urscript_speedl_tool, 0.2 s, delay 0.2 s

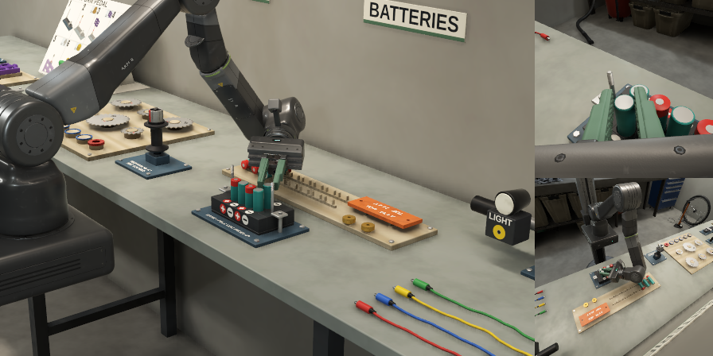R 6 600 1656, -16 34 -93, -99 -2 17, 20. Camera 693, 0 34 94, 100 -1 0

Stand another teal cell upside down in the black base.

speedl(in_tool([-0.005, 0.001, 0.001, 0.00, 0.02, 0.00]), a=5)
rq_move(186)
